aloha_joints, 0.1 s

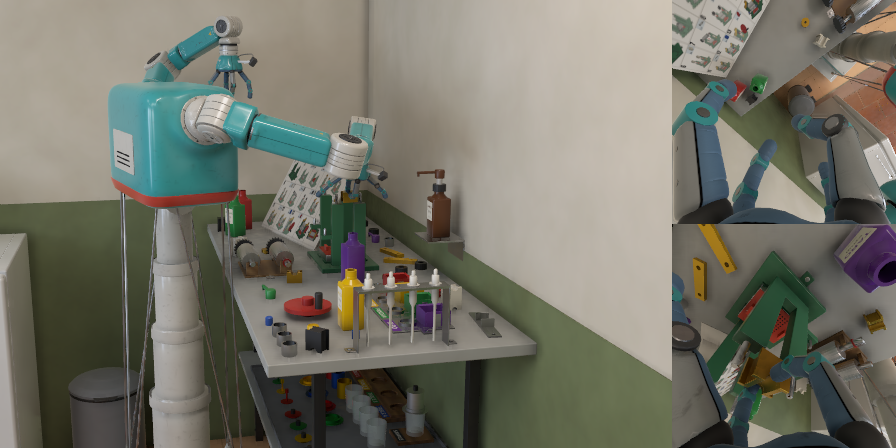R joints 59 45 -52 97 82 -83 -106, 475 -147 207, 2 31 -95, -96 26 7, 126, tips 0 -98 106, -8 0 108, 0 96 108, -45 0 126. L joints 79 89 -36 119 -57 115 -38, 310 348 477, 0 0 -100, -12 -99 0, 26, tips 0 20 123, 65 0 123, 0 -20 123, -66 0 123. Torso joints 590. Base. Camera -707 -2252 646, 46 86 -21, 88 -47 0
[1.380, 1.549, -0.629, 2.079, -1.002, 2.002, -0.655, 0.21, 0.000, 0.020, 0.123, 0.065, 0.000, 0.123, 0.000, -0.020, 0.123, -0.066, 0.000, 0.123, 1.037, 0.791, -0.915, 1.701, 1.439, -1.446, -1.856, 1.00, 0.000, -0.098, 0.106, -0.008, 0.000, 0.108, 0.000, 0.096, 0.108, -0.045, 0.000, 0.126, 0.590, 0.000, 0.000, 0.000]

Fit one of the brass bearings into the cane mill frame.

[1.380, 1.549, -0.629, 2.079, -1.002, 2.001, -0.654, 0.21, 0.000, 0.019, 0.123, 0.064, 0.000, 0.123, 0.000, -0.019, 0.124, -0.065, 0.000, 0.123, 1.039, 0.778, -0.918, 1.673, 1.459, -1.458, -1.862, 1.00, 0.000, -0.098, 0.105, -0.012, 0.000, 0.104, 0.000, 0.098, 0.106, -0.038, 0.000, 0.125, 0.590, 0.000, 0.000, 0.000]
